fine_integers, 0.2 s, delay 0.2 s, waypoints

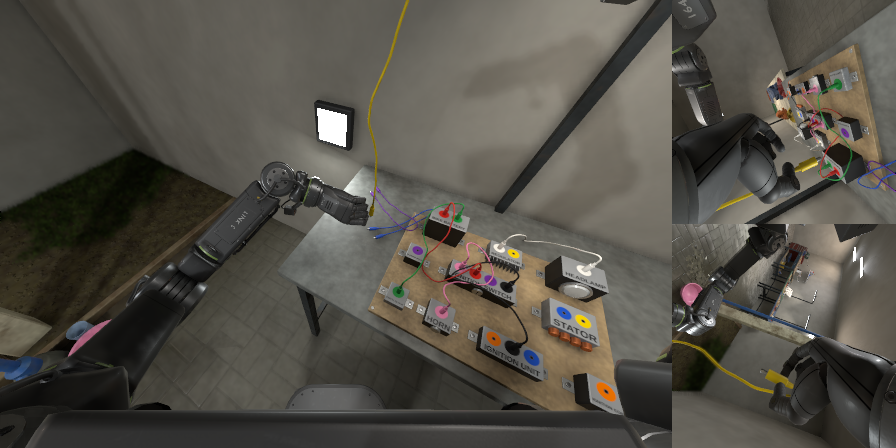R 486 -104 620, 73 56 -39, -57 81 11, 2, tips 16 29 91, 17 48 92, 5 38 52, -8 37 47, -18 35 43. L 499 -63 234, 51 -73 -45, 83 56 3, 8, tips 14 -24 90, 15 -54 91, 6 -36 63, -8 -34 56, -18 -33 50. Base. Head 0 50. Camera 132 -2 621, 64 0 -77, 0 -100 0
48610,-10390,61957,-5350,19349,5027,168,1582,2870,9066,1689,4795,9154,502,3801,5246,-847,3651,4684,-1827,3493,4253,49881,-6288,23437,9936,18348,-5809,840,1449,-2444,9016,1456,-5442,9140,551,-3646,6254,-839,-3366,5574,-1808,-3308,5027,0,0,0,10,8734

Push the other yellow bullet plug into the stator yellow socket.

48572,-10314,61975,-5364,19346,5023,0,1682,3670,8666,1730,4032,8746,505,3715,5338,-889,3511,4735,-1769,3400,4337,50248,-7124,23421,10024,18251,-5838,849,1455,-2434,9017,1479,-5454,9134,547,-3654,6212,-832,-3384,5503,-1726,-3237,5023,-5,-19,-1,-15,8737
